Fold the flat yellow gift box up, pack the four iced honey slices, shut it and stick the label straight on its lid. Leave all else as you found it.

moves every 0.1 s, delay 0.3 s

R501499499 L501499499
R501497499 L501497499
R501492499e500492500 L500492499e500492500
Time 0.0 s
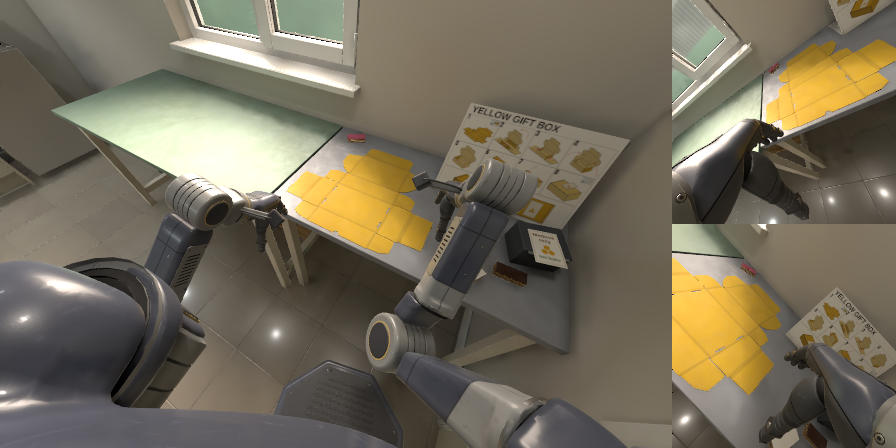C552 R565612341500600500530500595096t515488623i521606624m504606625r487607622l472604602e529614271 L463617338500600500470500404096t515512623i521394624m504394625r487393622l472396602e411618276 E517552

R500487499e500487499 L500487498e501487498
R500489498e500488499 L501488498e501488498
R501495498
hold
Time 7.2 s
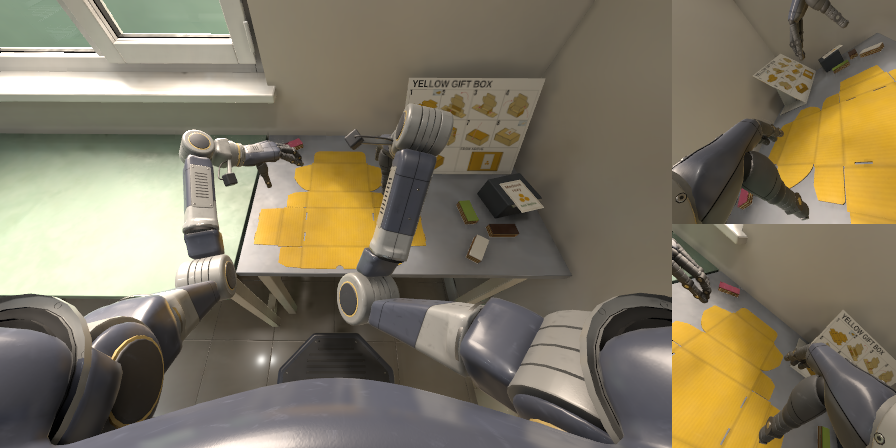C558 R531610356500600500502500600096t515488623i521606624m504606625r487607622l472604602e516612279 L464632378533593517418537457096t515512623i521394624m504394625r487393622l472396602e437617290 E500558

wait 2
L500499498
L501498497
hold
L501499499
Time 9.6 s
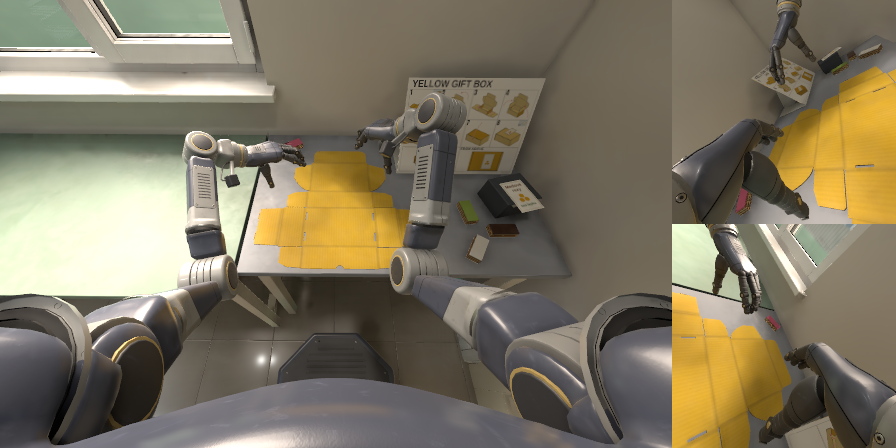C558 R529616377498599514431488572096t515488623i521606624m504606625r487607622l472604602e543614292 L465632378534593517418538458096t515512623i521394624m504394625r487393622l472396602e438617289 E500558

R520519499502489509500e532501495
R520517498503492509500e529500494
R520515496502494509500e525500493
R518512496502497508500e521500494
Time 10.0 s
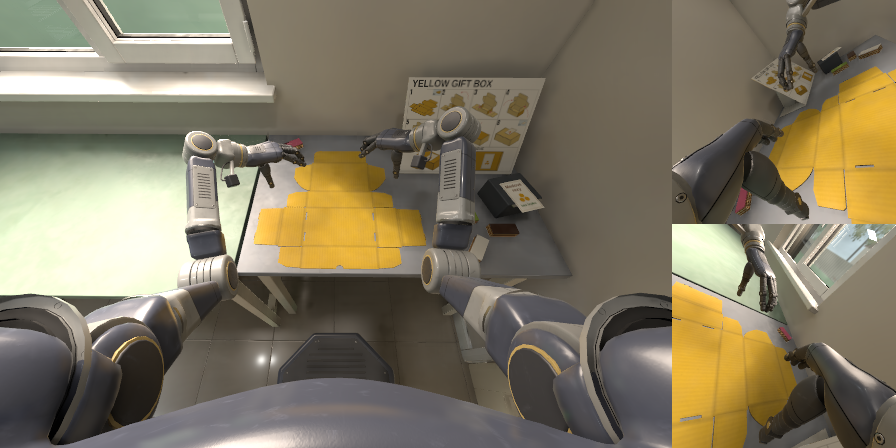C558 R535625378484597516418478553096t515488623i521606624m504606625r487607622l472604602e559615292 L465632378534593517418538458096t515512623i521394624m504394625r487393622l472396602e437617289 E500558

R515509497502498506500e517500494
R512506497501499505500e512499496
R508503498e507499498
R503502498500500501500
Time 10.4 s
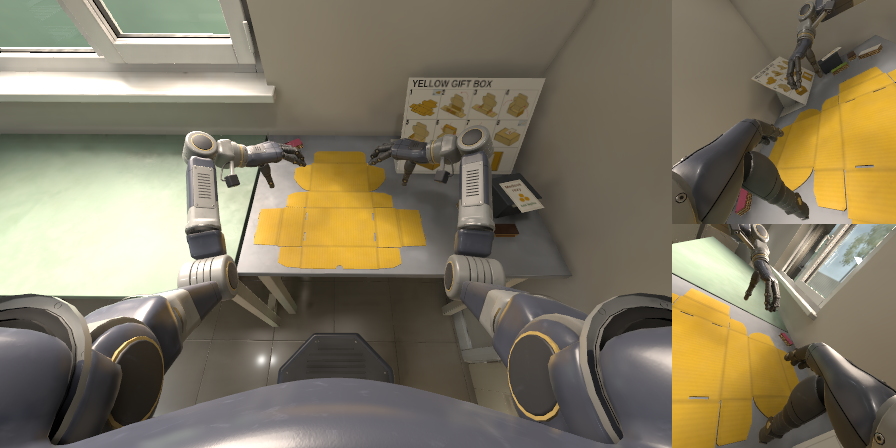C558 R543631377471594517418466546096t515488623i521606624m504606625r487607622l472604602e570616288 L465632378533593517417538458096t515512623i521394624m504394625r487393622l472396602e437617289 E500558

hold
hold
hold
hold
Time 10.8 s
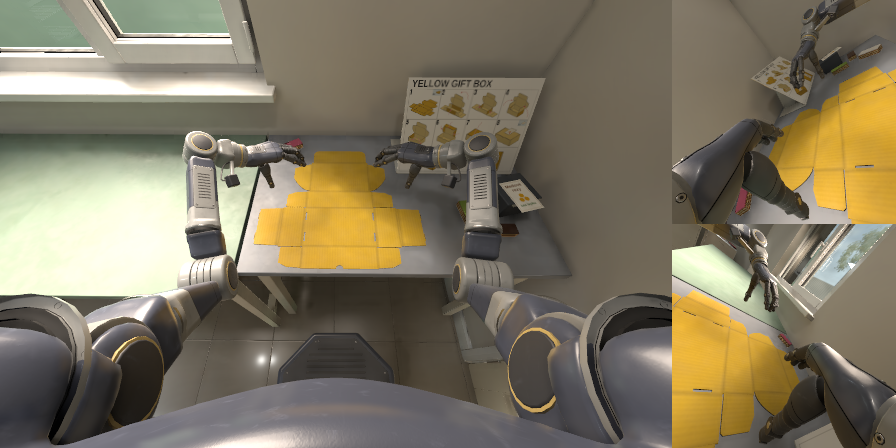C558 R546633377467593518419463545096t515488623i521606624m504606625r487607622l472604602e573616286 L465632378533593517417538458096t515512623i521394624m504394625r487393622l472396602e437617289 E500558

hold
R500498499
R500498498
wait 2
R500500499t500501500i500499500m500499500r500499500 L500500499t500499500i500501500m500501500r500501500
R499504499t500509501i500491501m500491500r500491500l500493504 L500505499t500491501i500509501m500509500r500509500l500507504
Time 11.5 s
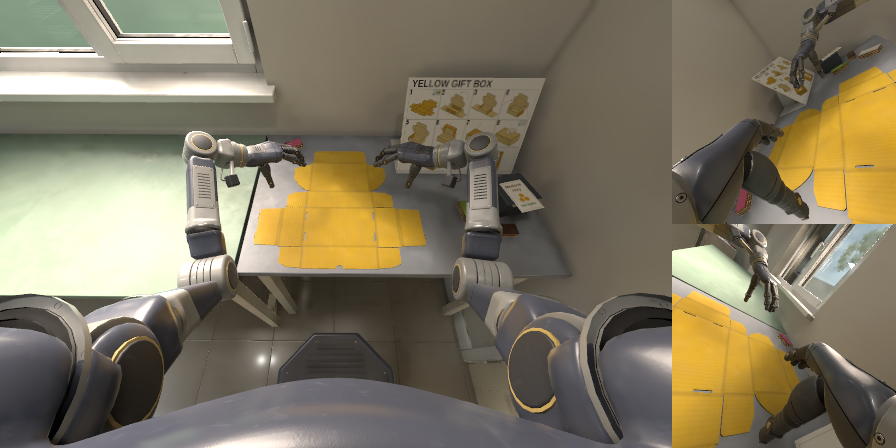C558 R546632376467593518419463545096t515488623i521606624m504606625r487607622l472604602e573616286 L465632378533593517417538458096t515512623i521394624m504394625r487393622l472396602e437617289 E500558

R499510499t500512501i500487501m500488500r500488500l500491505 L500510499t500488501i500513501m500512500r500512500l500509505
R500515499t500515501i500486501m500488500r500488500l501491504 L500514499t500485501i500514501m500512500r500512500l501509504
R500517499t500512500i500489500m500488500r500488500l501490504 L500517499t500488500i500511500m500512500r500512500l501510504
R500518499501500500500t500505500i500498500m500499500r500493500l500495502 L500519499t500495500i500502500m500501500r500507500l500505502
R500519499t500515500i500493500m500495500r500495500l500495501 L500519499t500485500i500507500m500504500r500505500l500505501
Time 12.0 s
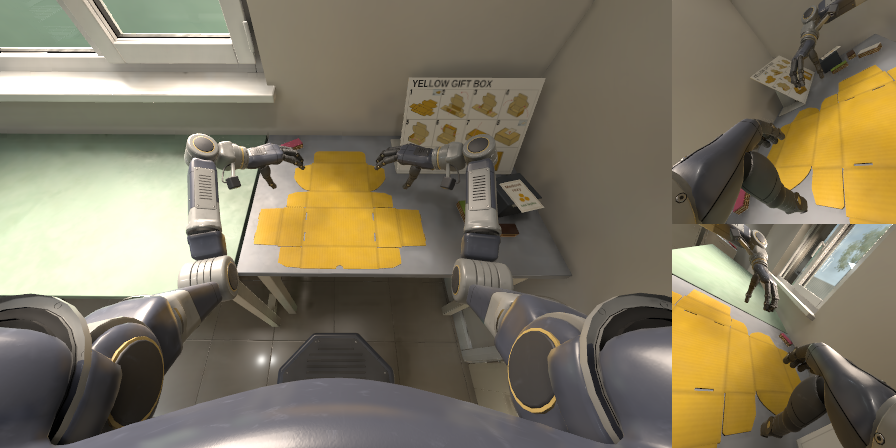C558 R545635377467593518419463545086t515496624i521596625m504598625r488598622l472599605e573616286 L465635378533593517417538458086t515504624i521404625m504402625r488402622l472401605e437617289 E500558

R500519500t500503500i500499500m500499500 L500519499t500497500i500501500m500501500
R500518499t500511500i500494500m500495500l500499500 L499518499t500489500i500506500m500505500r500502500l500501500
R500514499t500495500i500501500l500499500 L499514499t500505500i500499500l500501500
R500509499 L500509499
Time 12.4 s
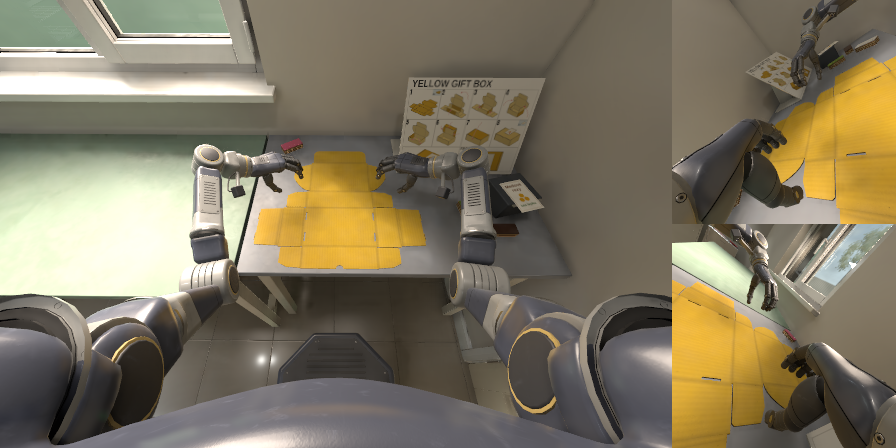C558 R546643377467593518419462545065t515509625i521587626m504590625r488587622l473589609e572618284 L465643378534593517417538458065t515491625i521413626m504409625r488412622l473411609e438618287 E500558

R500504499l499504499 L500504498l499496499
hold
L500499499
Rl500500499 Ll500500499
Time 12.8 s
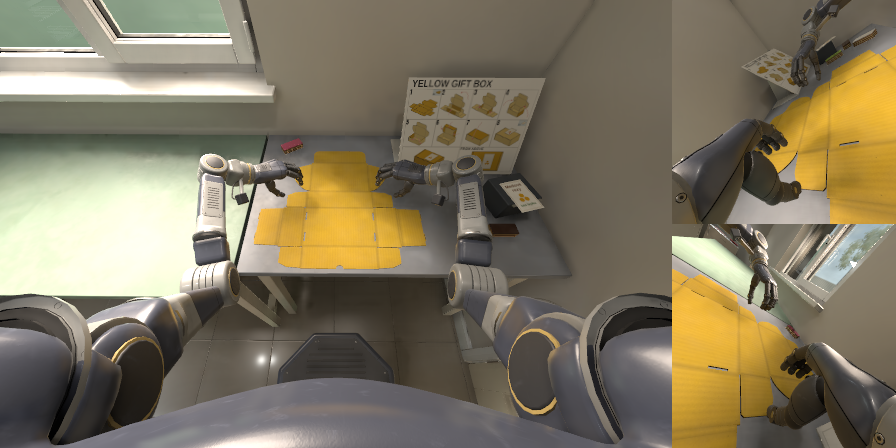C558 R546650377467593518419462545059t515511625i521585626m504586625r488586622l474582611e571618284 L465650378534593517418538458059t515489625i521415626m504414625r488414622l474418611e438619287 E500558

R500500499l500500499 L500500499l500500499
R499505498l500500499 L501506499l500500499
R499510497l499505498 L502511498l499495498
R499511498 L502511498
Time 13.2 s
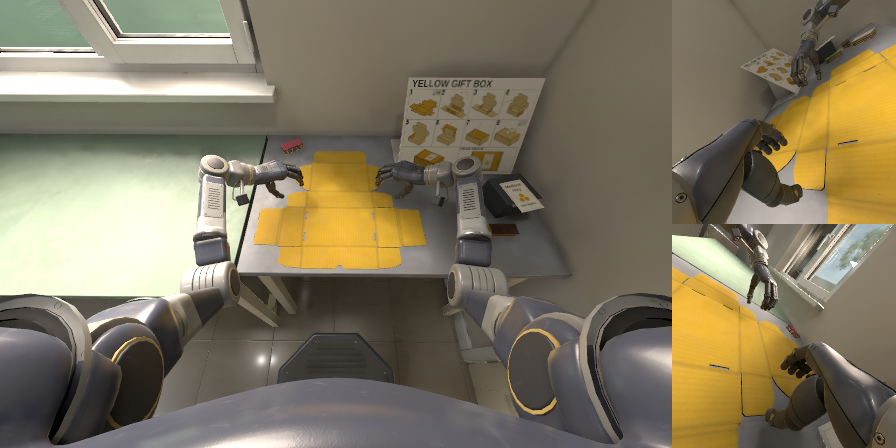C558 R546650377467593518419462545062t515509625i521585626m504586625r488586622l474584611e571618284 L465650378533593517417538458062t515491625i521415626m504414625r488414622l473416611e438619287 E500558

R499509499 L501508499
L500504499
hold
R499503499499500500500
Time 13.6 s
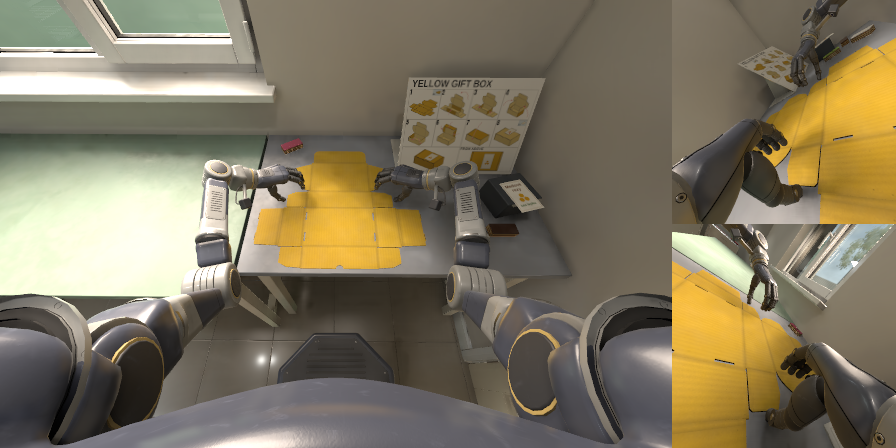C558 R545654376467593518419462545062t515509625i521585626m504586625r488586622l474584611e571619283 L465654378534593517418538458062t515491625i521415626m504414625r488414622l474416611e439619286 E500558

Rt500499500l500499500 Lt500502500
Rt500498500l499504499 L501503499500500500500l500501500
Ll499496499
R497501499 L503501499t499503500
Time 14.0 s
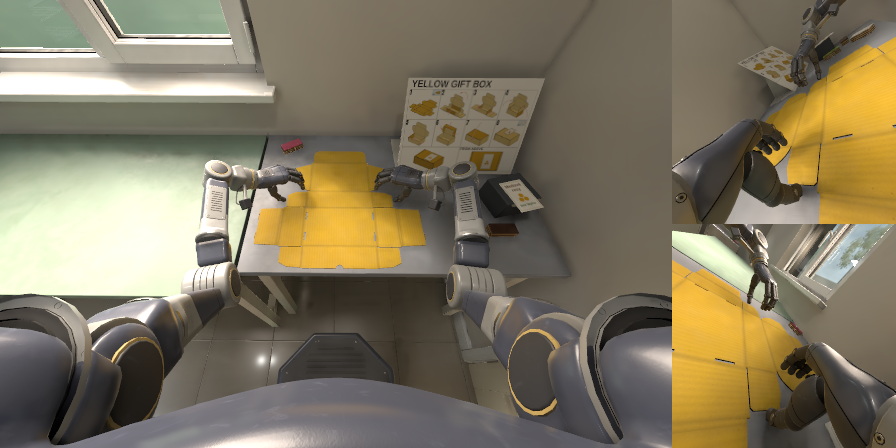C558 R545654377468593518419463545061t515509625i521585626m504586625r488586622l474584611e571619284 L465654378533593517417537458061t515490625i521415626m504414625r488414622l474416611e439619287 E500558

R495499499l500500499 L505499499
R492499498t501498500l500500499 L508500499l500500499
R490500498l499503499 L510500498l500500499
R493500498 L507501498l500500499
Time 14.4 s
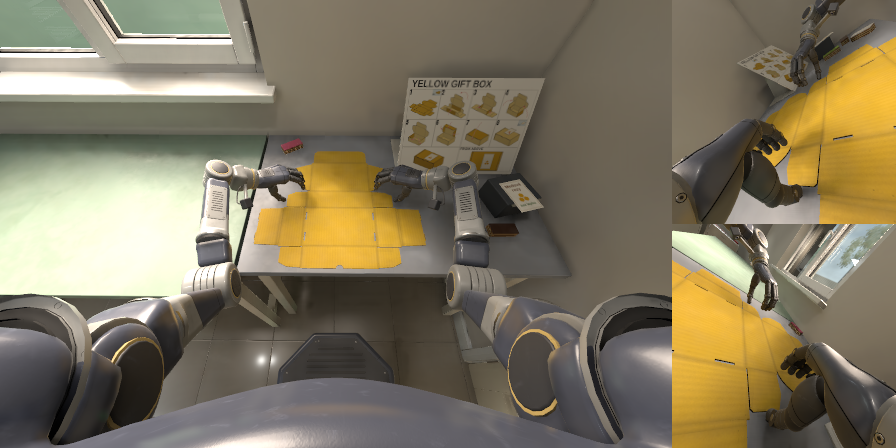C558 R545654377468593518419463545063t514508624i521585626m504586625r488586622l473586610e571619284 L466654378533593517417537458063t515492624i521415626m504414625r488414622l473414610e439619287 E500558

R496500498t502501500 L504500498t502499500l499495498
R498498499t503503500 L503498499t503497500
R498494499l500499500 L502494499
R498489499t503505500l500499500 L502489499t504495500
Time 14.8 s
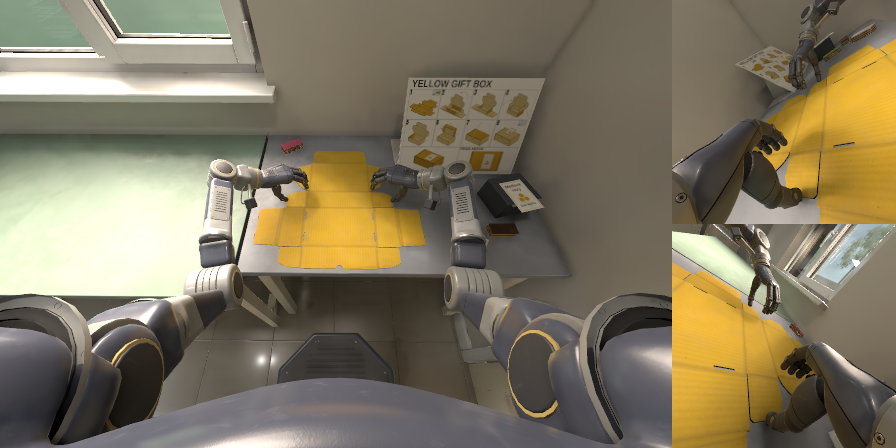C558 R542654376468593518419463545066t513505624i521585626m504586625r488586622l473585610e570619283 L468654378533593517417537458065t513495624i521415626m504414625r488414622l474418611e440620286 E500558

R497486499t503507500l499504499 L503485498t504494500l500501500
R495483499t504508501l499507498 L505483498t504492500l499496499
R492481499t504509501 L508482499t504492500
R489482499l500500499 L512482499t505491501
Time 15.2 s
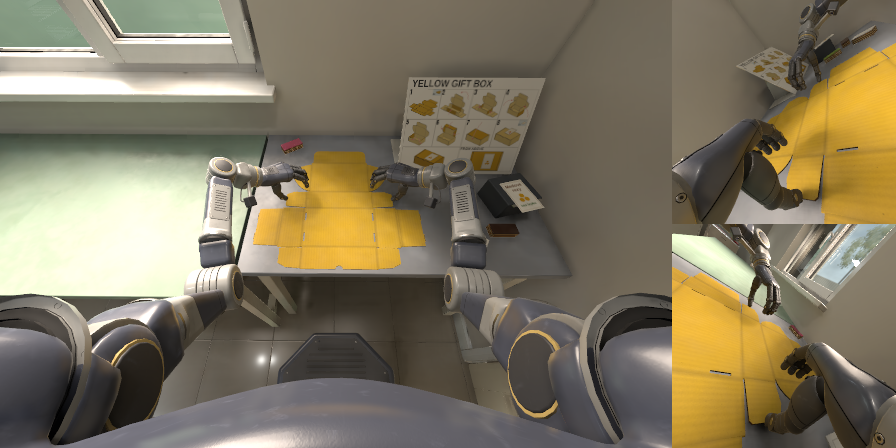C558 R541651376468593518419463545067t514503624i521585626m504586625r488586622l474581611e570619283 L469651378533593517417537458067t513496624i521415626m504414625r488414622l474416611e440620286 E500558

R487484499t504510500 L514483499t505490501l500499499
R484486499t505511500l499504499 L516486499l500499499
R486489499 L515489499t505489500l500500499
R503494499t505510500 L498494499t505489500l500501500
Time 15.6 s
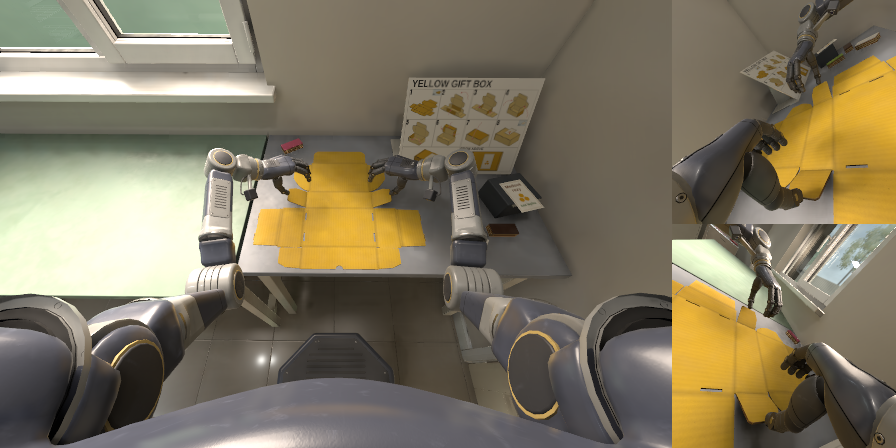C558 R538643377468593518419463545066t514504624i521585626m504586625r488586622l474582611e569619284 L472644378533593517417537458066t514496624i521415626m504414625r488414622l473413610e441620286 E500558

R521500499l500500499 L480500499l499496499
R528511500t499500500l500500499 L473511500t500499500
R523522499t497495500l500500499 L477523499t497506500
R513528498t497494500l499505498 L487528498t496507500l500500499
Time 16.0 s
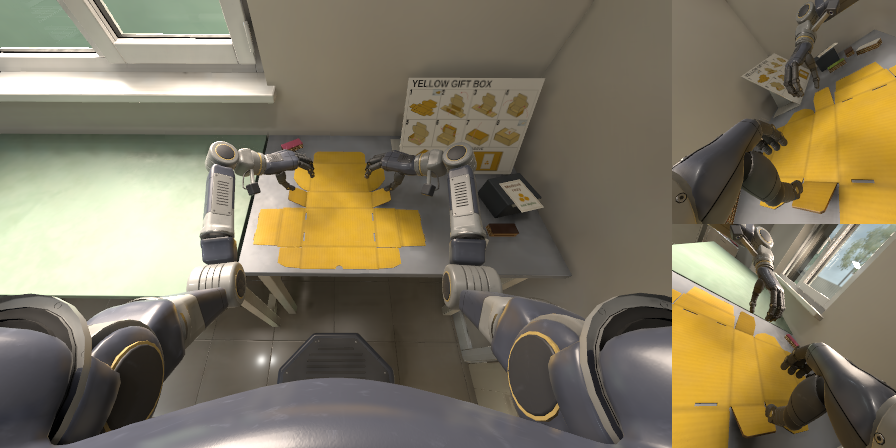C558 R538640376468593517418463545056t518514624i521585626m504586625r488586622l473586610e569619285 L473640378533593517417537458056t518486624i521415626m504414625r488414622l474419611e441619287 E500558

R503526499t498495500 L496526498l500500499
R500515499 L500516499l500500499
R500504499 Ll499494498
R500500499
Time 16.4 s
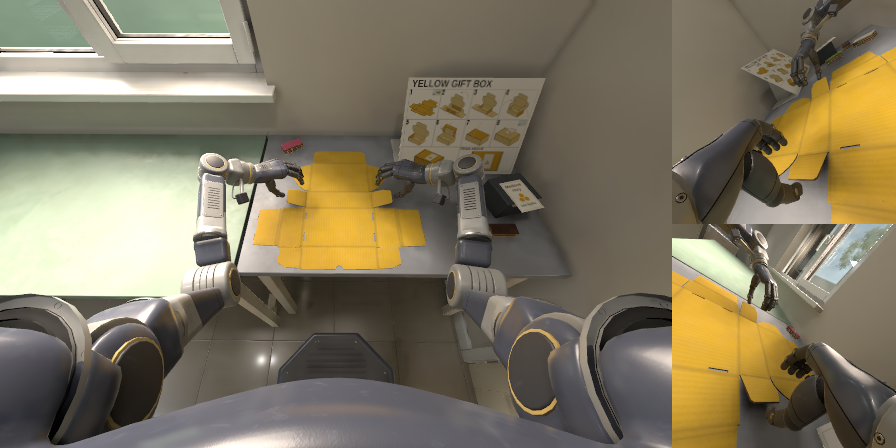C558 R546650376467593518419463545060t516510624i521585626m504586625r488586622l474583611e571618284 L465650378533593517418537458061t516490624i521415626m504414625r488414622l474417611e439619287 E500558

hold
R499499499 Ll499496499
R494501499 L503501498
R490503498501500500500 L507502497l499500500
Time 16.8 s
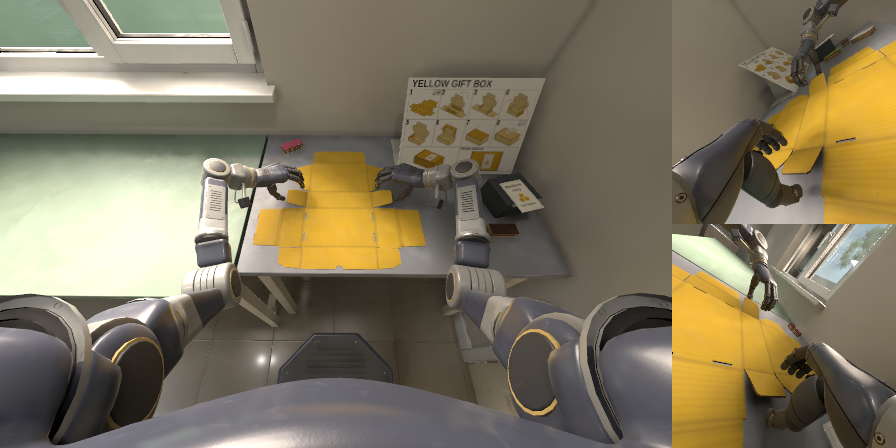C558 R545652376467593518419463545062t515508624i521585626m504586625r488586622l474584611e571619283 L465652378533593517418537458062t515491624i521415626m504414625r488414622l474416610e439619286 E500558

R488502498 L510501497l500500499
R487498499 L512498498
R487489499 L513490499l499495498
R487481499501500501500 L513482499501500499500
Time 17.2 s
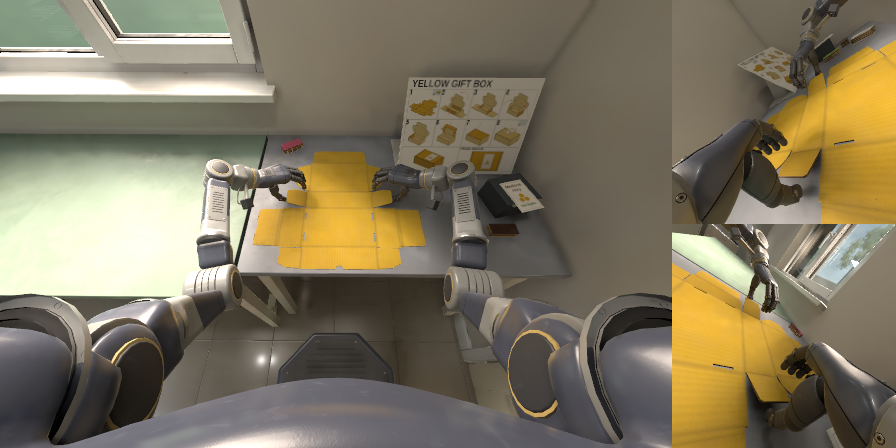C558 R543653376467593518419462545062t515508624i521585626m504586625r488586622l474584611e570619283 L467653377533593517417537458062t515491624i521415626m504414625r488414622l473416611e439620285 E500558

R486479498504499507500e500501497 L514479498504500493500
R486480496507499513500 L514480497507500487500
R484483496508500516500t500501500 L516482496508500484500l500501500
R480486496508500516500 L519486496508500484500l499497499
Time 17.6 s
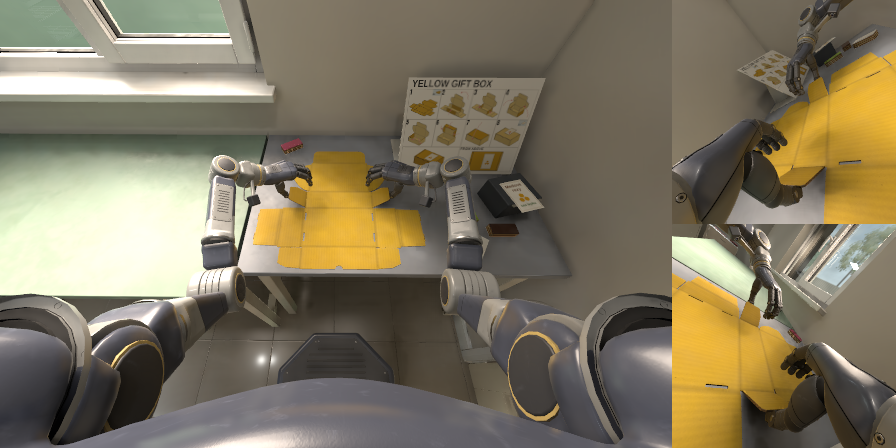C558 R537648376466592520419460544063t515508624i521585626m504586625r488586622l474584611e568620282 L473648377535592518418539458062t515492624i521415626m504414625r488414622l474416611e441621285 E500558

R479493496508500516500 L521493496508500485500
R478499497507500514500 L522500496507500486500t501498500
R478507497504500508500l500499500 L522507498505500491500
R479513498t501503501l499504499 L521512499
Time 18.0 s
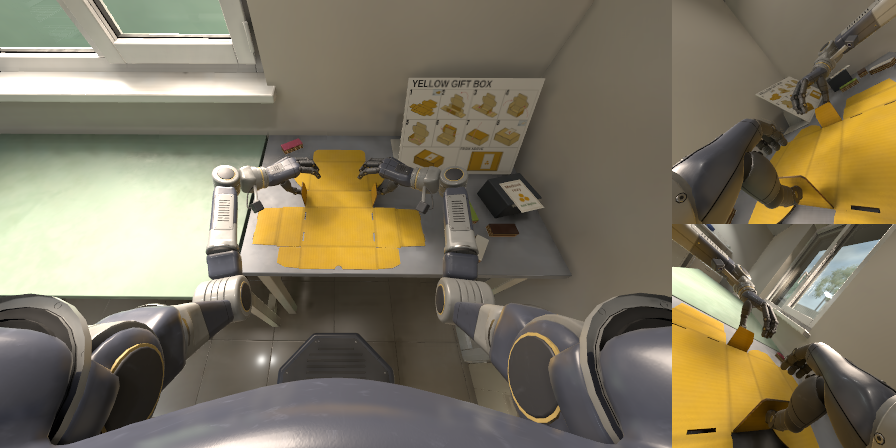C558 R528641375446578530431438537064t514507624i521585626m504586625r488586622l474584611e565623279 L481641376555579528430562464063t514493624i521415626m504414625r488414622l474418611e444623281 E500558

R483515499 L516515499
R489515499t502502500 L511516499
R494512499l500500499 L507513499t501499501
R496508499l500500499 L503508499
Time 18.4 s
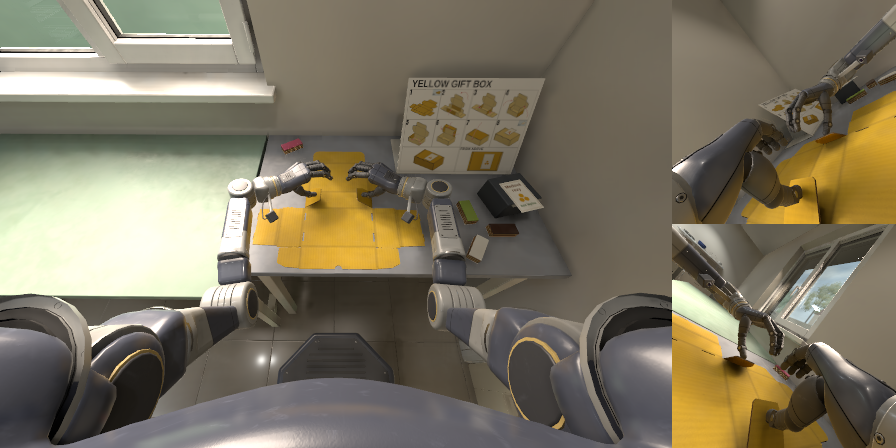C558 R519644375438571534438430534062t514509625i521585626m504586625r488586622l474583611e561625276 L491644376563571533437571468062t515492624i521415626m504414625r488414622l473416611e448625278 E500558

Rt501499500l499503499
R501498499 L500498499499500501500t501500500
R505489500498500496500t500498500 L496489499497500504500
R510480501496500492500 L490480501496500508500t501502500
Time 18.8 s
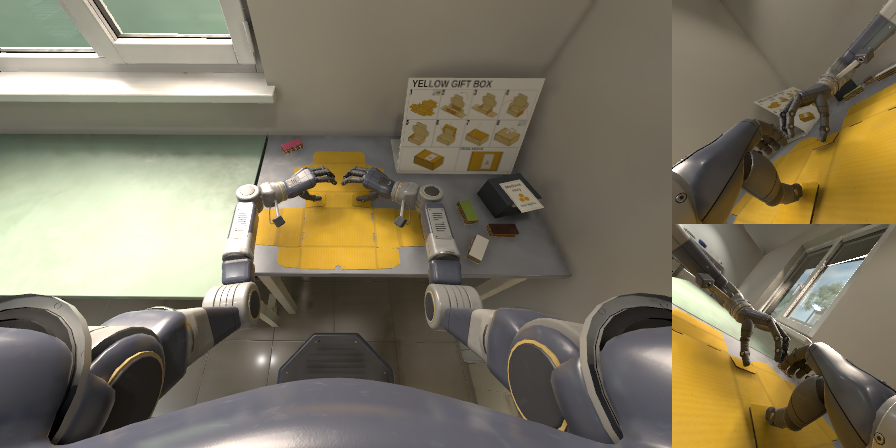C558 R516649375438571534438430534060t516510624i521585626m504586625r488586622l474583611e560625276 L493649376563571533437571468060t515490625i521415626m504414625r488414622l473416611e449625278 E500558

R516479501494500488500t500498500l500499500 L483480501494500511500t500502499
R522485502493500486500t499498500l500499500 L478485501493500513500
R527495502493500486500t499499500l499504499 L473494502493500514500
R530502500493500487500l499507498 L470502501493500514500t499500500
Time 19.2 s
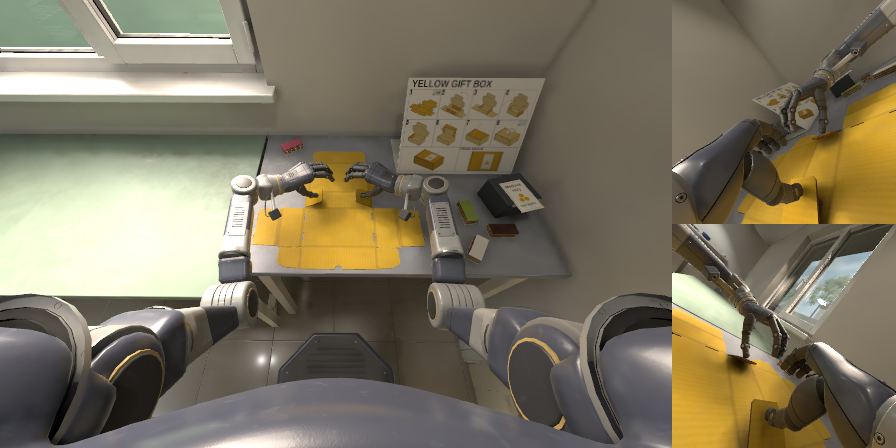C558 R519644375444577531432436537061t516509624i521585626m504586625r488586622l473585610e561624277 L490644376556577529431563465061t516491625i521415626m504414625r488414622l473416611e448624278 E500558

R528501492495500491500 L472501492495500510500
R526497481497500495500l500500499 L474496481497500505500
R527494469498500496500 L473494469498500504500
R527494460498500496500l499504499 L472494461498500504500
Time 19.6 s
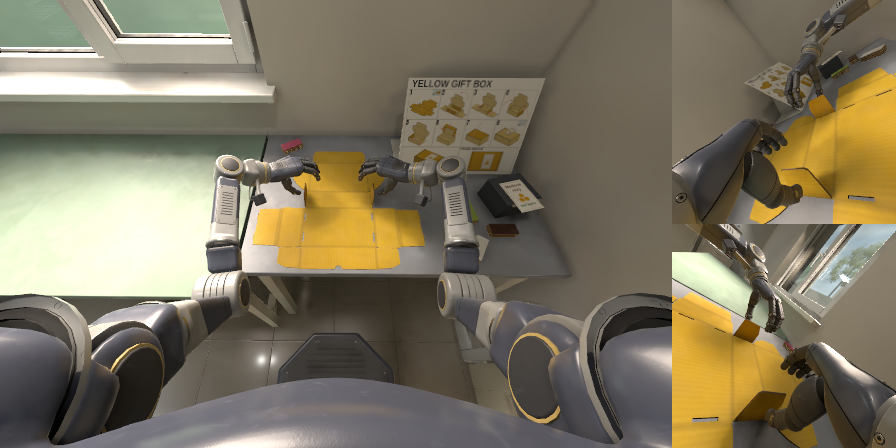C558 R532643375461590522421456543063t515508624i521585626m504586625r488586622l473585610e566621281 L477643376539590520420544459062t515492624i521415626m504414625r488414622l473416611e443622283 E500558

R519497454499500497500 L481497454
R508501449l499506498 L491501449
R502502446l500500499 L497502446
R501503446 L499503446
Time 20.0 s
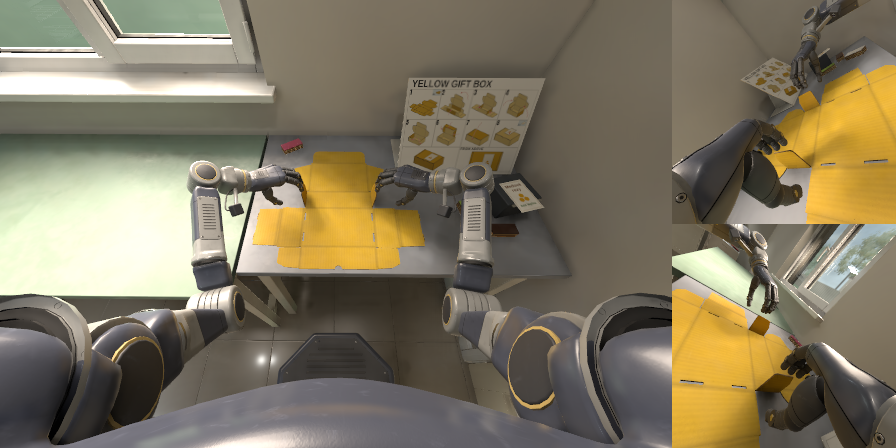C558 R544641361467592519419462544063t515508624i521585626m504586625r488586622l473583611e568625273 L465641362534593518418538457062t515491624i521415626m504414625r488414622l473416611e441625276 E500558

R500506447l500499500 L499506447
R500510451l499506498 L500509451
R499515468499499500500l498507498 L501515468
R498519486 L501519486
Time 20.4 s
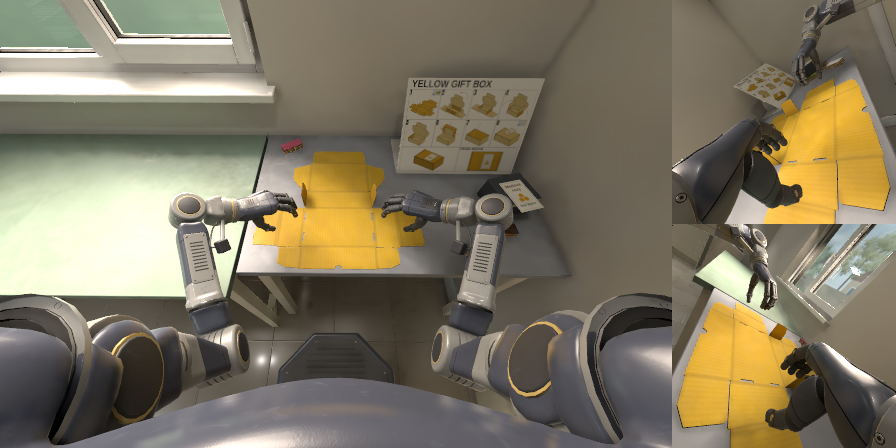C558 R545642338468593519419462545063t515508624i521585626m504586625r488586622l474581611e561631255 L464642339533593518418538457062t515491624i521415626m504414625r488414622l473416611e445631257 E500558

R499514496 L501514496
hold
Rl500499500 L501500499500500501500
Rl499504499
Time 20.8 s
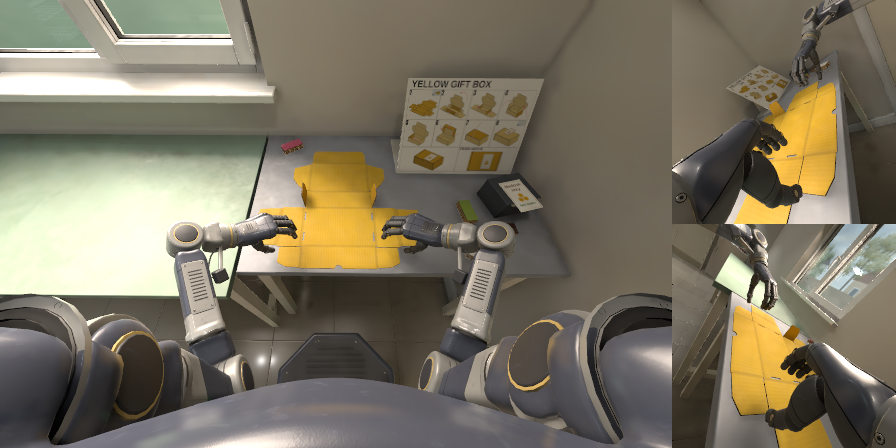C558 R545649327467593519419463545063t515508624i521585626m504586625r488586622l473584611e553632244 L464649328534593517418538457062t515491624i521415626m504414625r488414622l473416611e449632244 E500558

hold
R499501499l499506498 L499501499
R497507499l500501499 L499507500500501499500
R495513499 L499513500
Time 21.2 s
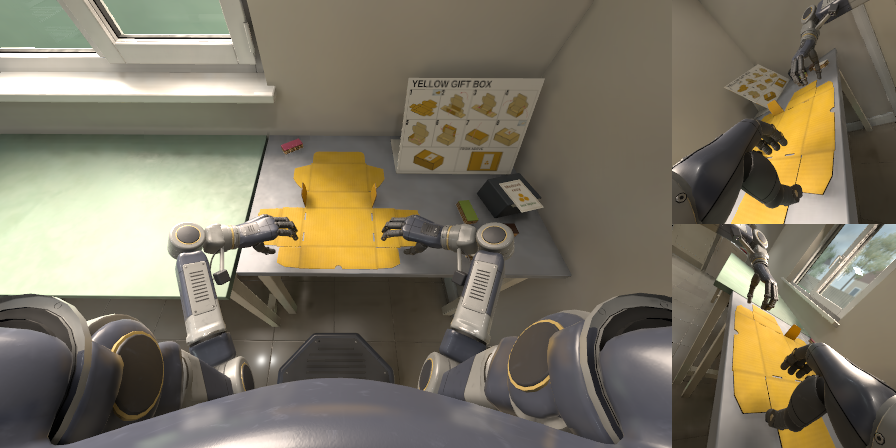C558 R545649326467593518419463544063t515508624i521585626m504586625r488586622l473583611e553632243 L464649328533593517418537457062t515491624i521415626m504414625r488414622l473416611e450632243 E500558

R496511499500501500500l500499500 L500511499
R498506499l499505498 L501506499
R498502499500500500500 L502502499
R497500499 L504500499
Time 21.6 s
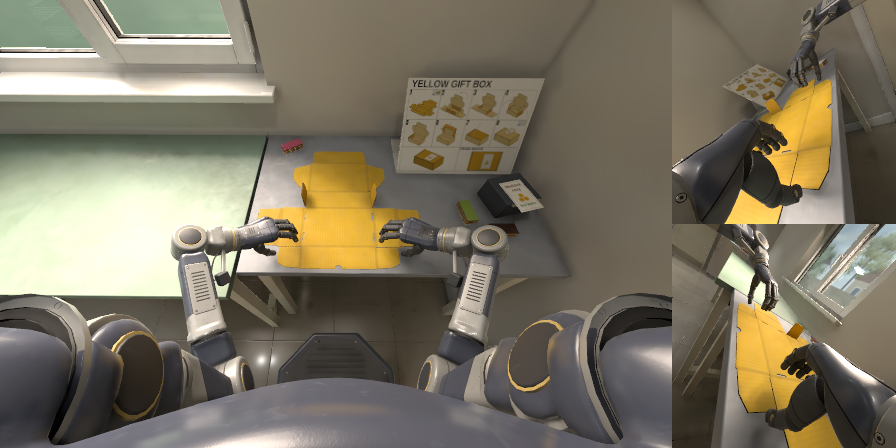C558 R543653326467593518419463545063t515508624i521585626m504586625r488586622l474582611e552632242 L464653328534593517418538458062t515491624i521415626m504414625r488414622l473416611e450632243 E500558

R493500499 L507500499
R491500499 L509500499
R493500499t501501500l500499500 L506500499
R496500499l499504499 L504500499
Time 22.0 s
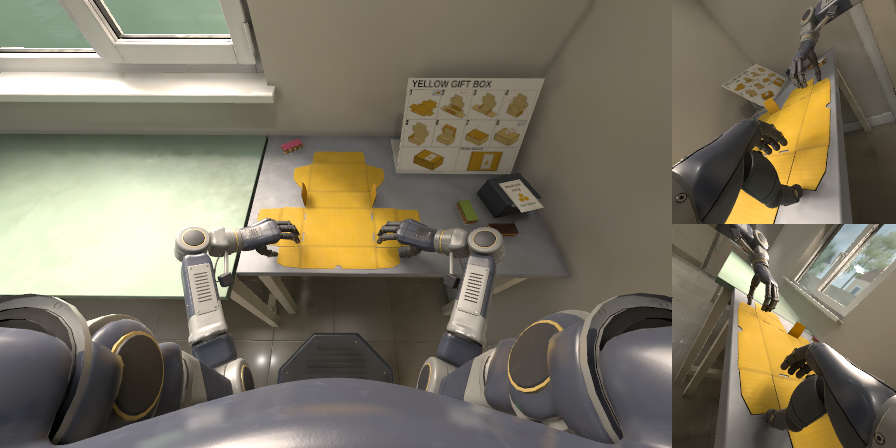C558 R542654326467593518419463545063t515508624i521585626m504586625r488586622l473584611e551632241 L465654328534593517417538458062t515491624i521415626m504414625r488414622l473416611e450632242 E500558

R498498499t503504500 L502498499t503497501
R498494499t504505501 L502494499
R497490499t504506501l500501499 L502489499t504495501
R497486499t504507501l500501499 L503486499t504493500
